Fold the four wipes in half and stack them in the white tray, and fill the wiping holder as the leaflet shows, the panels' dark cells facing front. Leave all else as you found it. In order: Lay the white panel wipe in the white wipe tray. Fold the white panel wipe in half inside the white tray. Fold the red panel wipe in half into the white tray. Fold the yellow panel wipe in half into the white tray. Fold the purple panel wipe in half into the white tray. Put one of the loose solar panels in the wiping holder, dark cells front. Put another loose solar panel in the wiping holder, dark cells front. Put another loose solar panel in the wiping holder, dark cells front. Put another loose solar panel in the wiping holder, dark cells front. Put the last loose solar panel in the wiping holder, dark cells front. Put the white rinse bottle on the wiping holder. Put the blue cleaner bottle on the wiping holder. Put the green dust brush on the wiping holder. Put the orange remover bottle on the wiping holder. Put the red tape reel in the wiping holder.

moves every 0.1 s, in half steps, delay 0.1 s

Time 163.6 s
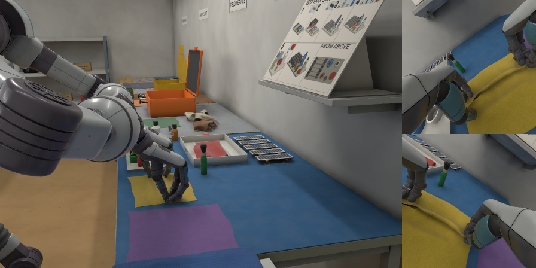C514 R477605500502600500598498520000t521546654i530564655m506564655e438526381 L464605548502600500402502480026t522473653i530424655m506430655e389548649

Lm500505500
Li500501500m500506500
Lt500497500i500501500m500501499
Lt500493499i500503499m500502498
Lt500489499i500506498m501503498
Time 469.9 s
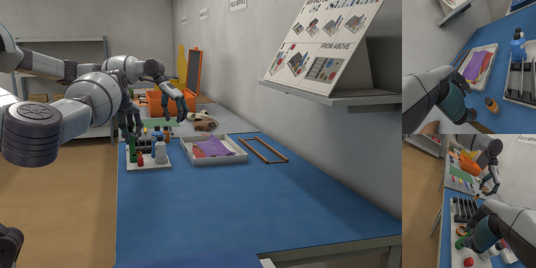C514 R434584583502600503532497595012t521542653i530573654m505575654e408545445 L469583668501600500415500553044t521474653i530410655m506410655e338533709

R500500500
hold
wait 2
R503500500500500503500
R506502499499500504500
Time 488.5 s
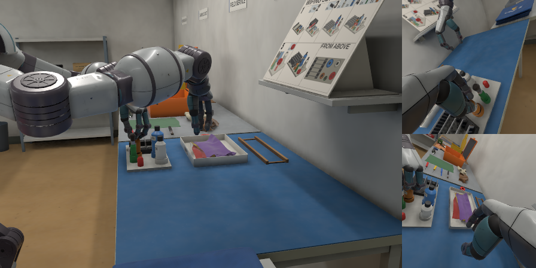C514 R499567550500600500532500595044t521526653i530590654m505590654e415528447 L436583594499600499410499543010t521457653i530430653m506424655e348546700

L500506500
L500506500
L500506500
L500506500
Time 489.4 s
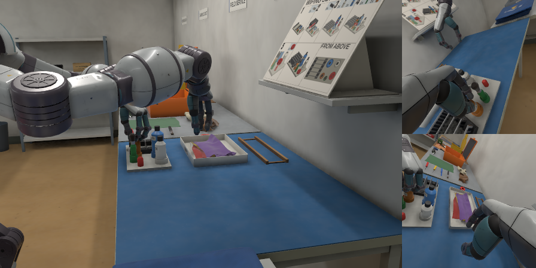C514 R499567550500600500532500595044t521526653i530590654m505590654e415528447 L436585594499600499410499543010t521457653i530430653m506424655e347547699

L500508500
L500510500
L500508500
L498508499
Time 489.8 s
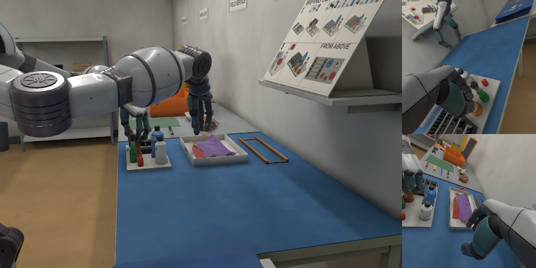C514 R499567550500600500532500595044t521526653i530590654m505590654e415528447 L436587594498600499410499543010t521457653i530430653m506424655e347548699

L500508500
L500508500
L500508500
L500506500
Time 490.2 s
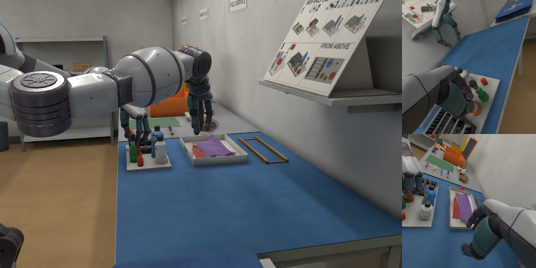C514 R499567550500600500532500595044t521526653i530590654m505590654e415528447 L436588594498600499410499543010t521457653i530430653m506424655e347548699

hold
Lt500495499m500505498
hold
Lt500496499m500504499
Lt500499500m500501500
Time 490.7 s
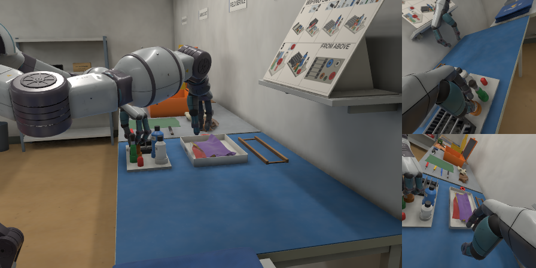C514 R499567550500600500532500595044t521526653i530590654m505590654e415528447 L436589594499600499410499543010t522457654i530430653m506424655e346549699

Lt499500500m500499500
Lt499501500i500499500
Lt499501500i500498500m500499500
Lt499502500i500498500m500499500
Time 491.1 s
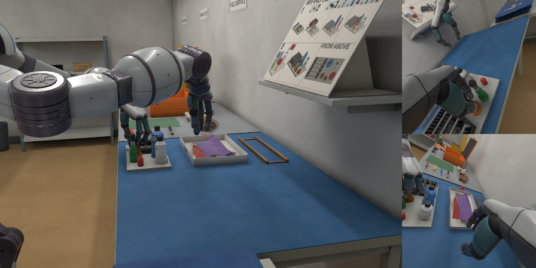C514 R499567550500600500532500595044t521526653i530590654m505590654e415528447 L436589594499600499410499543012t522458654i530429653m506423655e346549699

Lt500503500i500496500m500497500
Lt500508500i500492501m500494500
Li500492501
Li500494501
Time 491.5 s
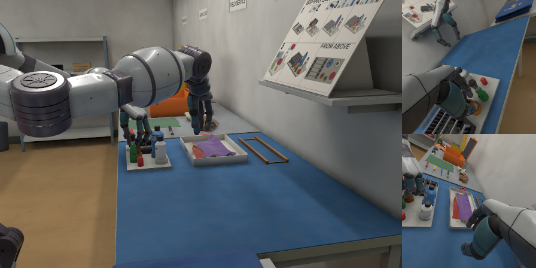C514 R499567550500600500532500595044t521526653i530590654m505590654e415528447 L436589594499600499410499543026t522465654i530421654m505417655e346549699

Lt500502499i500497500m500500499
Li500498500
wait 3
L500490500
L500480500
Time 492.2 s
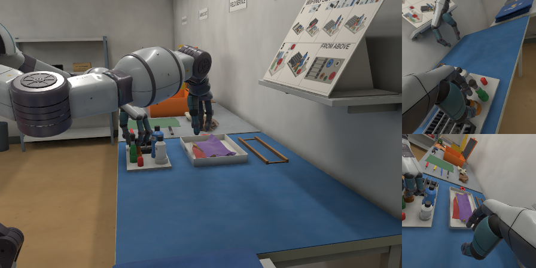C514 R499567550500600500532500595044t521526653i530590654m505590654e415528447 L436589594499600499410499543030t522467653i530418654m505417654e346549699

L500468500
L499462502
L499458502e511478506
L499456502
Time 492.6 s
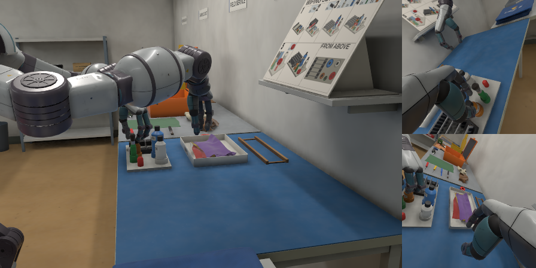C514 R499567550500600500532500595044t521526653i530590654m505590654e415528447 L436583594499600499410499543030t522467653i530418654m505417654e347547700

L500454500
L502458501
L500466500
L499474502
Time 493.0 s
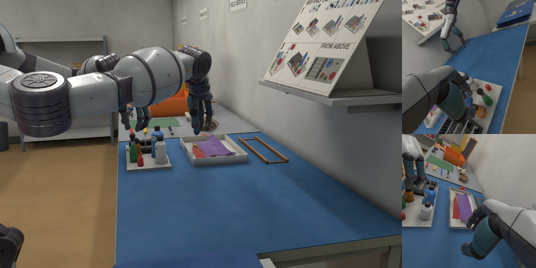C514 R499567550500600500532500595044t521526653i530590654m505590654e415529447 L436573594499600499410499543030t522467653i530418654m505417654e350542700

L500486500
hold
hold
hold
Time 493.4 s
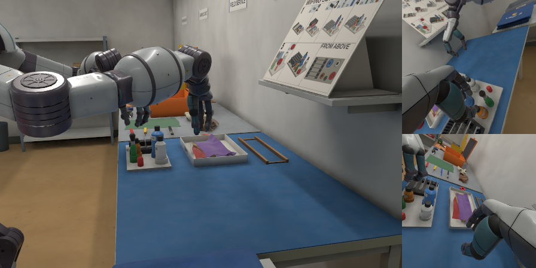C514 R499567550500600500532500595044t521526653i530590654m505590654e415529447 L436570594499600499410499543030t522467653i530418654m505417654e351542700

L506498518t500502500i500497500m500497500
L513496538t500506500i500493500m500494500
L519494562t500509500i500491500m500491500
L524492576t500510500i500490500m500490500
